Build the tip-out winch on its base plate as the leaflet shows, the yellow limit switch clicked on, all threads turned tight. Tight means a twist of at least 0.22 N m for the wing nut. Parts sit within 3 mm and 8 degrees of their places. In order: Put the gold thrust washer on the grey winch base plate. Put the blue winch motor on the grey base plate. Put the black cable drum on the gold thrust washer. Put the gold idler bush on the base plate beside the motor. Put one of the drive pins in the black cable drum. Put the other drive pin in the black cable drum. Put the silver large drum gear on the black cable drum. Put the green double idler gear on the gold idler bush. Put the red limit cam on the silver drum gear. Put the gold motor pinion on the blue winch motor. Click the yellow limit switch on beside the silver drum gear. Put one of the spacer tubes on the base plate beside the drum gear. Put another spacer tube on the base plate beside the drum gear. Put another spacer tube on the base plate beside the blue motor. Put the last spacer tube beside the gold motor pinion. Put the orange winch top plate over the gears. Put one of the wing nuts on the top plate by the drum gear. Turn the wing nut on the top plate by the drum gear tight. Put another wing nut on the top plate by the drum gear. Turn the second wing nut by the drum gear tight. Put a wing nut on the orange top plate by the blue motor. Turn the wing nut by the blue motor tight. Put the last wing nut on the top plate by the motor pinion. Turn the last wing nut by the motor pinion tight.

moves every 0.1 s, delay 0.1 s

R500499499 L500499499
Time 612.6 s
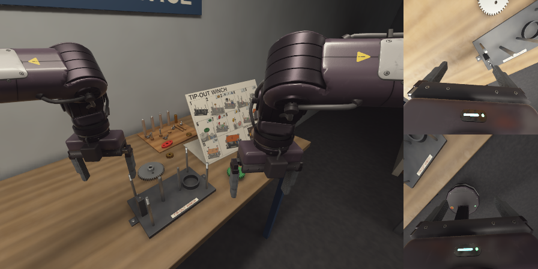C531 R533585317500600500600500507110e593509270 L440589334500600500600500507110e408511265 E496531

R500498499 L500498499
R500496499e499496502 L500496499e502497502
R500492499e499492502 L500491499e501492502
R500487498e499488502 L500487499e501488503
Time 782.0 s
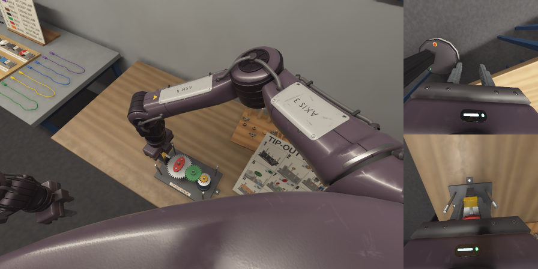C561 R463668316500600500550500587031e529564311 L388668269500600500453500588041e371554211 E490560

hold
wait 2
R501500498
R501500497501500500500
R501501498
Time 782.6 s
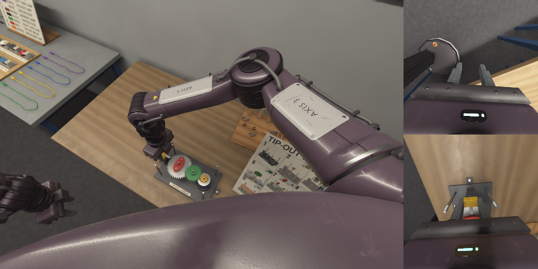C561 R463668316500600500550500587031e529564311 L388668269500600500453500588041e371554211 E490560

R502501499
R502502499
R502504499
R501504499
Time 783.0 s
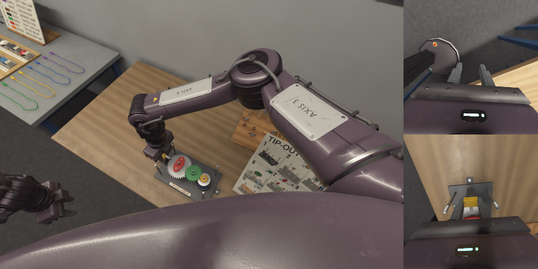C561 R463669316500600500550500587031e529564311 L388668269500600500453500588041e371554211 E490560

R501503499
R501502499
hold
hold
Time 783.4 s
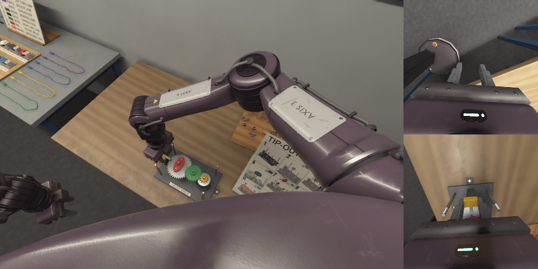C561 R463671316500600500550500587031e528565310 L388668269500600500453500588041e371554211 E490560

hold
R502500499
R502502499
R502504499
R501506499
R501508499
R502510499e493503497
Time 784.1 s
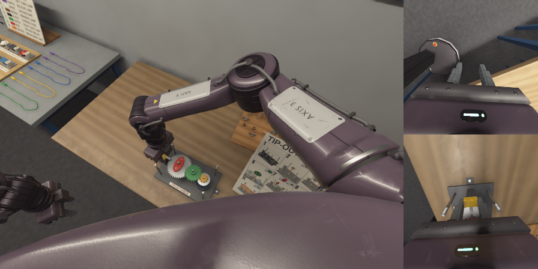C560 R463671317500600500550500587031e528566311 L388668269500600500453500588041e370554212 E490560

R502512499e493504497
R501514499e495508496
R501500500
hold
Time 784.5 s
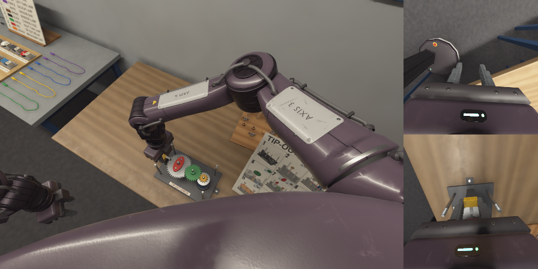C560 R463672317500600501550500587031e526566311 L388669269500600500453500588041e370554213 E490560

hold
hold
hold
hold
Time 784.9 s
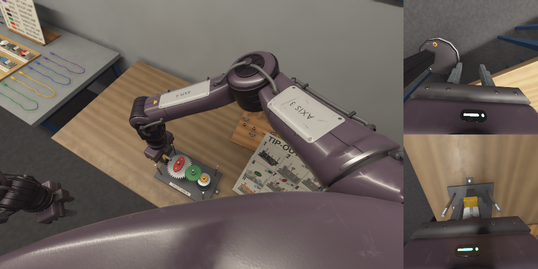C561 R463672316500600500550500587031e528565310 L388668269500600500453500588041e370554212 E490560

R501498499
R501497499
hold
hold
R501498499
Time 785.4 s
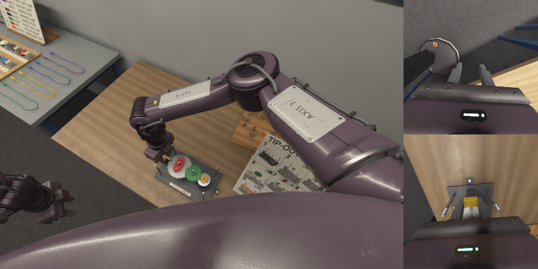C561 R464672316500600500550500587031e528565310 L388669269500600500453500588041e371554211 E490560

R501499499500500500510
R501500499500500500508
hold
hold
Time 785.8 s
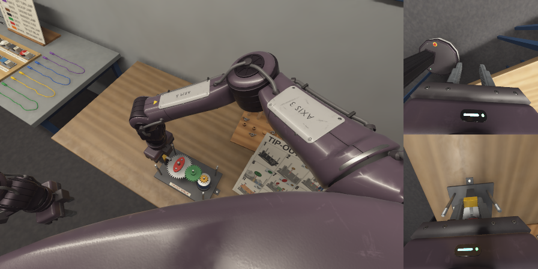C561 R463672316500600500550500587031e528565310 L388668269500600500453500588041e370554211 E490560

hold
hold
hold
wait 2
R502486499
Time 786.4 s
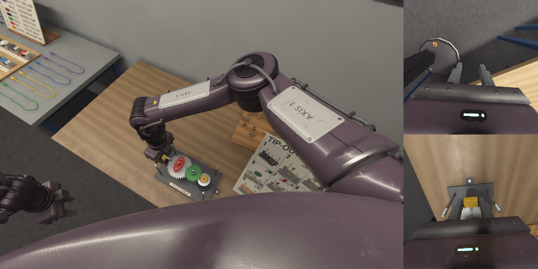C561 R463672316500600500550500587039e528565310 L388669269500600500453500588041e371554211 E490560

R502473499
R503466500
R506465502
R519470511e517479508
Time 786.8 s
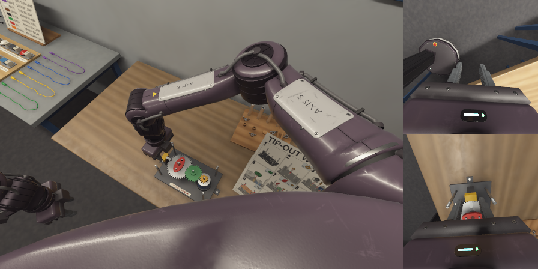C561 R464662316500600501550500587039e531560312 L388669269500600500453500588041e371554211 E490560

R534478521499500500497
R545484530
R551489534
R554492535
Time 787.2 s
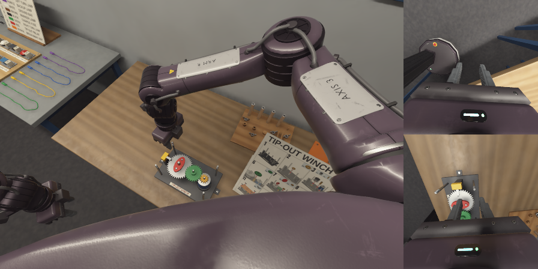C561 R477652325500600500550500587039e544552316 L388669269501600500453500588041e371554212 E490560

R554494534500500500497e537488500
R553496534
R553497534
R553499534
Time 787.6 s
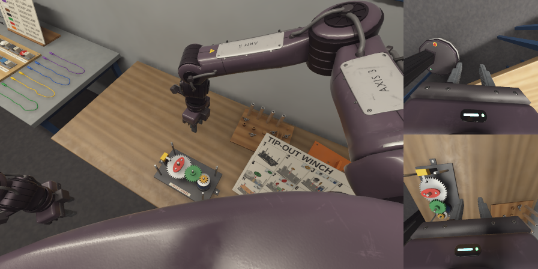C561 R499649340499600500550501587033e562548316 L388669268500600500453500588041e370554211 E490560

R554499536500500499497
R554500535e518496496
R554501535e516496496
R553502535
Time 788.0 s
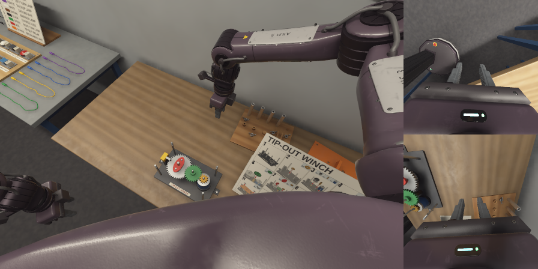C561 R519649354500600499550501587030e574546314 L388669268500600500453500588041e370554211 E490560

R553503534
R553504534
R552507534
R545509529
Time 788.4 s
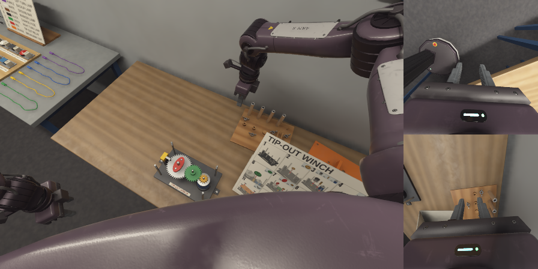C561 R546650371500600499550501587030e578547313 L388668268500600500453500588041e370554211 E490560

R536510523501500500500e485521505
R524511514e486524502
R512513505
R504510500
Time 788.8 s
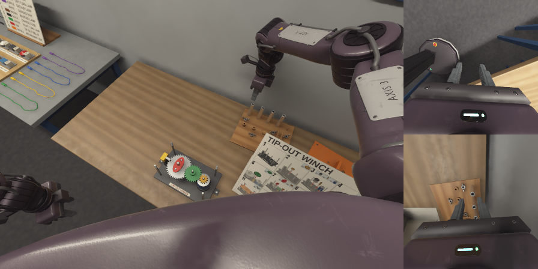C561 R561656382500600499550501587030e574556314 L387669268500600500453500588041e370554211 E490560

R501504499
hold
R501500498
hold
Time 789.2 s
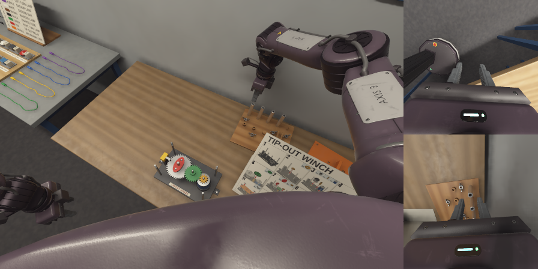C561 R563658383500600500550500587030e572558314 L388668268500600500453500588041e370554211 E490560

R501500498
hold
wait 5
R501499497
hold
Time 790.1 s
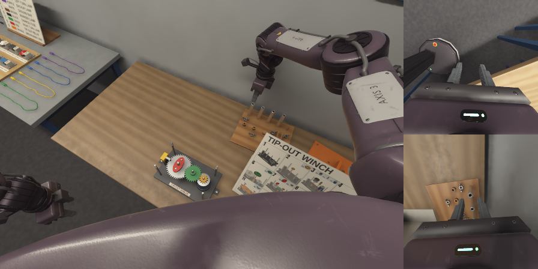C561 R562659383500600500550500587030e572558314 L388668268500600500453500588041e370554211 E490560

hold
R501499498
R501505498
R501515497
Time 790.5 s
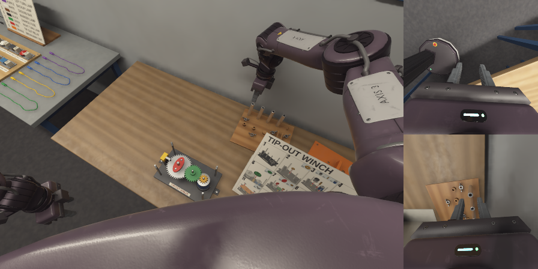C561 R563659383500600500550500587030e573558314 L388668268500600500453500588041e370554211 E490560

R501524497
R501530497
R501528497
R501521497
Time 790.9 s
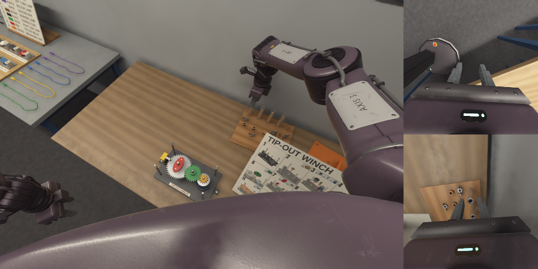C561 R563670382500600499550500587030e567566314 L388668268500600500453500588041e370554211 E490560

R501511498
hold
hold
hold
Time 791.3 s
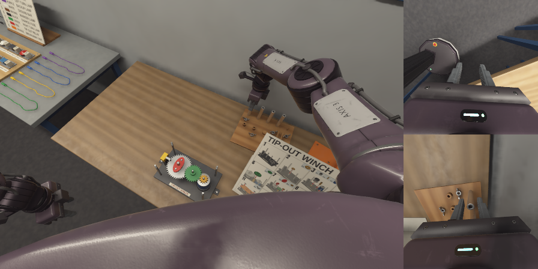C561 R563675382500600500550500587030e562572313 L388668268500600500453500588041e370554211 E490560

R502499497500500500470
hold
hold
hold
hold
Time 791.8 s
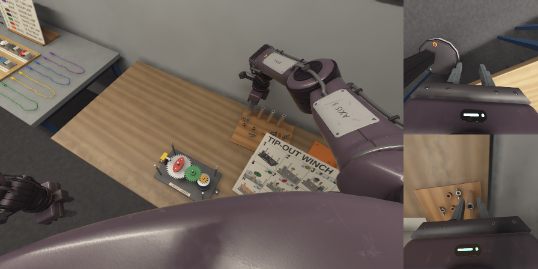C561 R563675382500600500550500587020e562572313 L388668268500600500453500588041e370554211 E490560

hold
hold
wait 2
R501499496
hold
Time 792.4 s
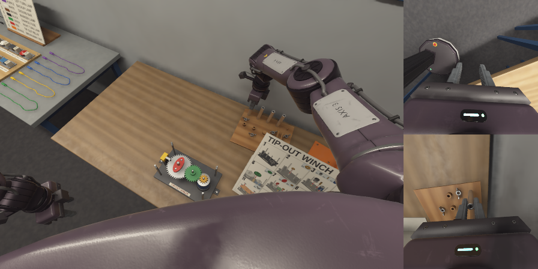C561 R563675382500600500550500587015e562572313 L388668268500600500453500588041e370554211 E490560

hold
R501499496
hold
hold
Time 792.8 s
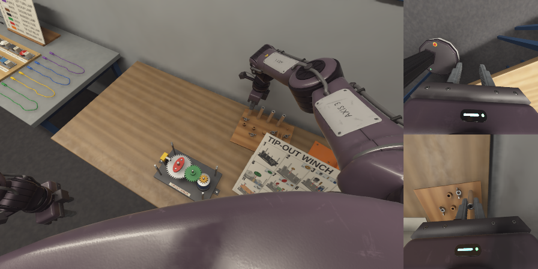C561 R563675382500600500550500587015e563572313 L388668268500600500453500588041e370554211 E490560

R501486496
R500473496
R496468492
R486470485e524472498
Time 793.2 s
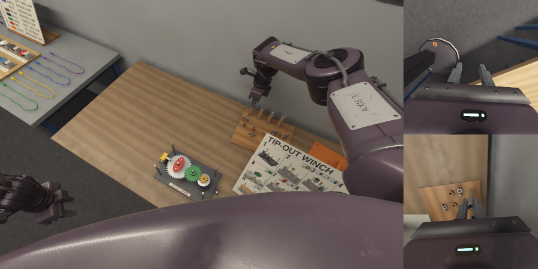C561 R562667382500600500550500587015e568566313 L388668268500600500453500588041e370554210 E490560

R471472475
R458475465
R451478461
R449481460
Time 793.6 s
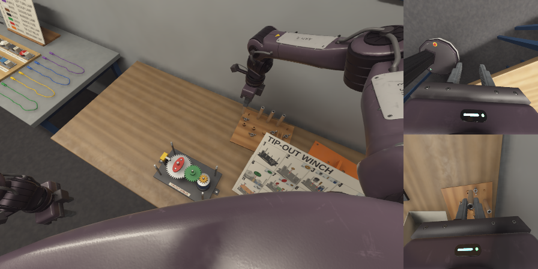C561 R550657372500600500550500587015e580555312 L387668268500600500453500588041e370554211 E490560

R449484460e494492502
R448485460e487493505
R448486459e483498506
R449486459e479497507
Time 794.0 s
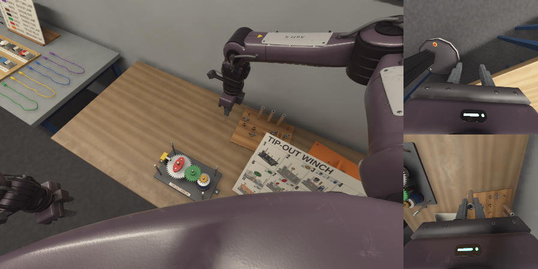C561 R525649354501600500550500587015e580551312 L388668268500600500453500588041e370554211 E490560

R449487459e472488508
R449488460e467488508
R449489460e461487506
R449491459e457491504
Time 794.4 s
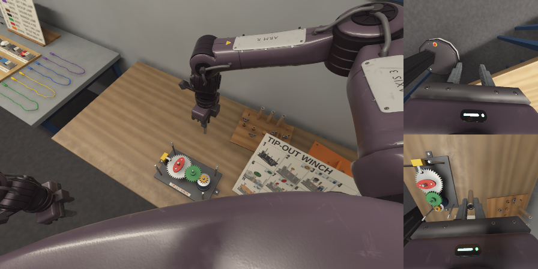C561 R501644336500600500550500587015e569548315 L388669268500600500453500588041e370554211 E490560

R449490459e454489501
R448490459e452489498
R449493459e451497495
R450494460e449493490
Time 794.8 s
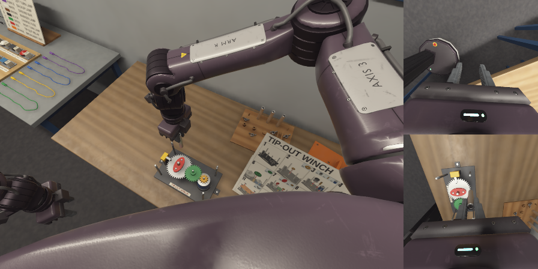C561 R478640319501600500550500587015e549542316 L388669269500600500453500588041e370554211 E490560

R455498464e452493487
R463501470
R476506480
R489510490
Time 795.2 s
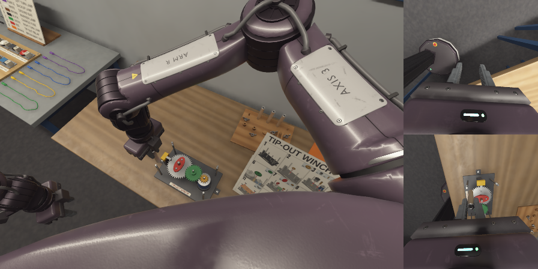C561 R460640305501600500550500587015e529541312 L388669269501600500453500588041e371554212 E490560

R498508496
R501505499
hold
R501500498
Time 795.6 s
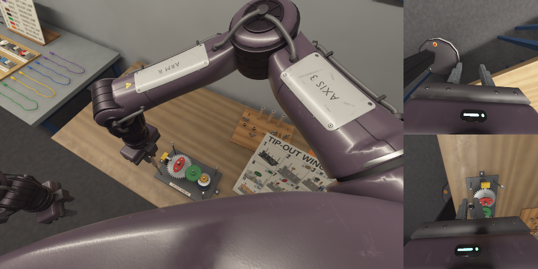C561 R458643303500600499550500587015e525544310 L388668269500600500453500588041e370554211 E490560

hold
hold
hold
hold
hold
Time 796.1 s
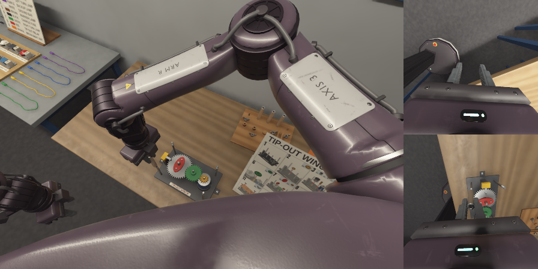C561 R458643303500600500550500587015e525544310 L388668269500600500453500588041e371554211 E490560

hold
R501499500
R501500502
hold
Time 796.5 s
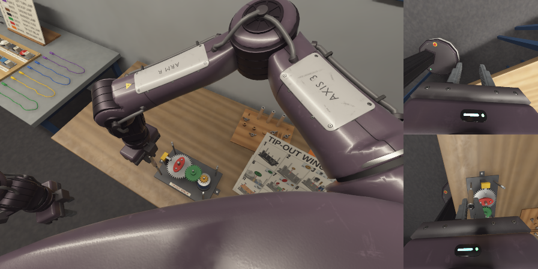C561 R457643303500600500550500587015e525544310 L388668269500600500453500588041e371554211 E490560

R502499499
hold
hold
hold
hold
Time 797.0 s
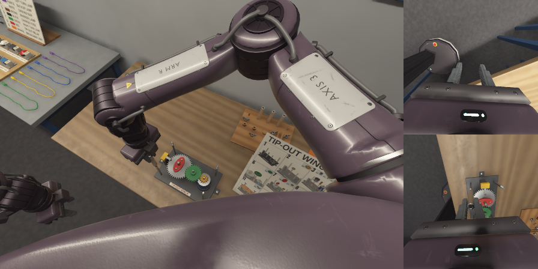C561 R458643304500600500550500587015e525544310 L388668269500600500453500588041e371554211 E490560

hold
R501500499
R501502499501500501500
R501503499
R501504499
R501505499
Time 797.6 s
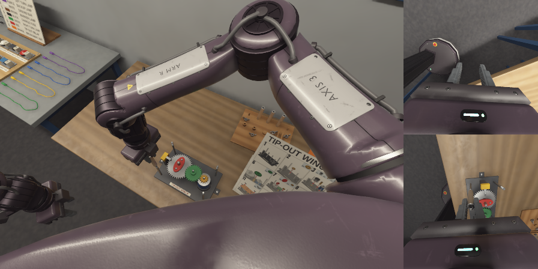C561 R457644304500600500550500587015e525545310 L388668269500600500453500588041e371554211 E490560

R502505499
R501504499
hold
hold
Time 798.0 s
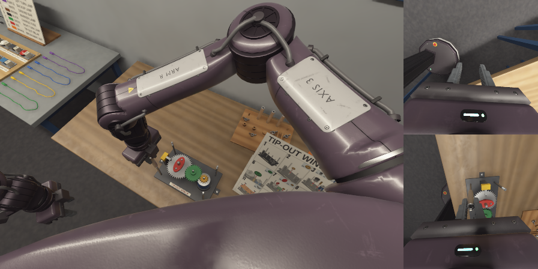C561 R457646304500600500550500587015e525546310 L388668269500600500453500588041e371554211 E490560

hold
R501512499
R501525499
R501532499e491519497
R501534500e491518495
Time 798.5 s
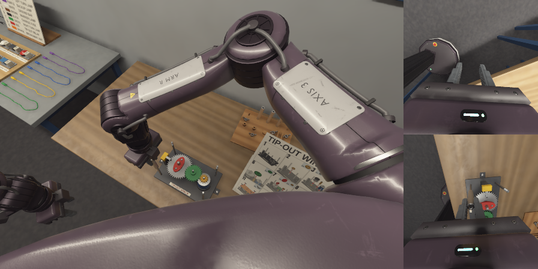C561 R457650304500600500550500587015e524550310 L388668269500600500453500588041e370554212 E490560

R501536499
R501534499
R501528499e498528495
R501520499500500500510e499527495
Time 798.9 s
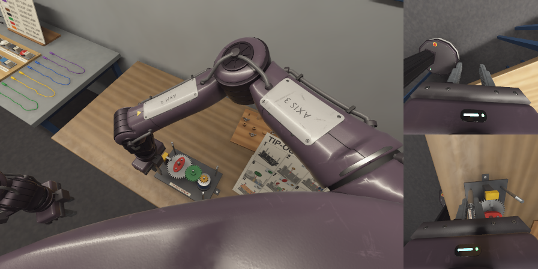C561 R457668304500600500550500587015e521559308 L388669269500600500453500588041e371554212 E490560

R501511499500500500508e499516496
hold
hold
hold
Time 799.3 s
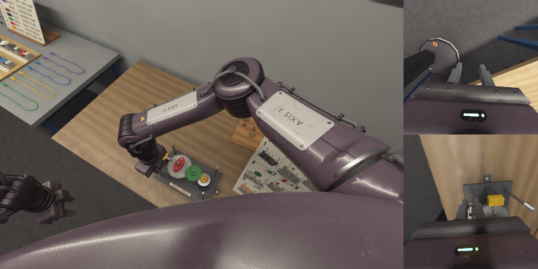C561 R457674304500600500550500587015e521566307 L388669269500600500453500588041e370554212 E490560

hold
hold
hold
R502485499e506499503
R502471499e509494506
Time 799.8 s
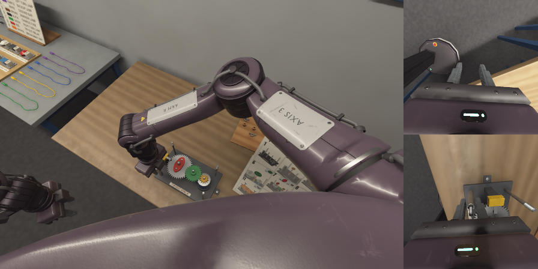C561 R457674304500600500550500587023e521566307 L388669269500600500453500588041e371554212 E490560

R502463500
R505460501500501500500e507476507
R519466507500506500500e519476511
R534474513500511500500e533483514
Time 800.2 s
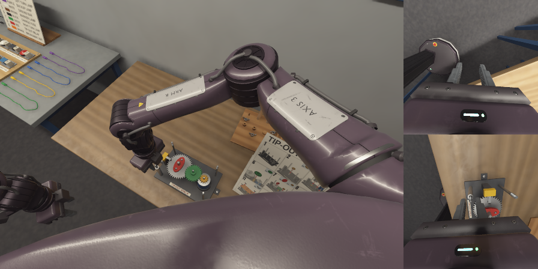C561 R458661304500600500550500587023e526559310 L388668269500600500453500588041e371554211 E490560

R549481521500515500500e547489515
R558486525499518500503e554492513
R562491526499519500500e558494508 Le500499503
R562493526500520500504e556495503
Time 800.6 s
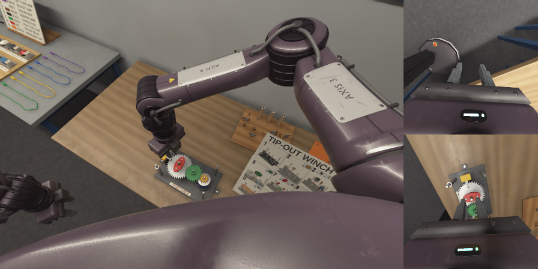C561 R477649313499600500568500574023e546553316 L388668269500600500453500588041e371554211 E490560

R561495525500520499500
R561497525500519499503
R561498526500519500500
R562499526500520500500e549496485
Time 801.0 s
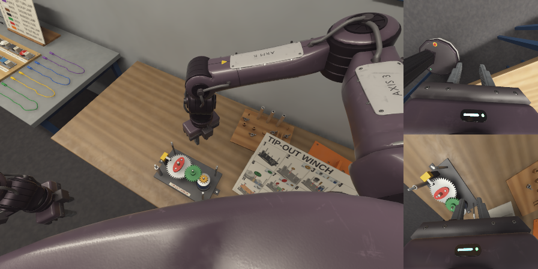C561 R504648324500600501586500550028e572551315 L388668268500600500453500588041e370554211 E490560

R562500526500520500500e544495483
R561500527500519500500e538498481
R562501526500519500500e535500480
R561501526500520500503e530499481
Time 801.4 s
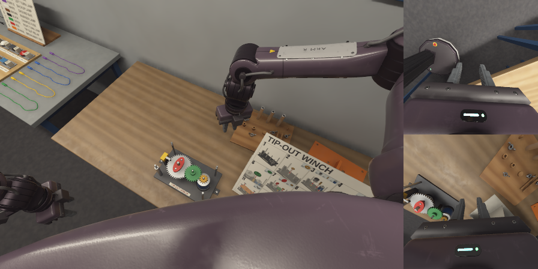C561 R530648336500600500597500522028e593550307 L388669269500600500453500588041e370554211 E490560

R561502526500520500500
R561503526500519500500
R561504526500519499500
R561505526500520499500
